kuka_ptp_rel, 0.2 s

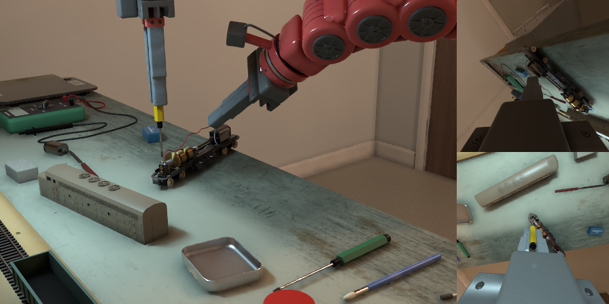R joints 48 29 -31 -3 -1 -26 32, 654 -190 976, 0 0 -100, -30 -95 0, 10. L joints -41 6 10 19 51 -19 -172, 528 -247 909, 23 -75 -62, 45 65 -61, 0. Torso joints 830. Camera 991 447 1140, -54 -78 -32, -82 58 -3

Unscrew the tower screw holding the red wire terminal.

R: GRIP(0.5)
L: GRIP(0.4)
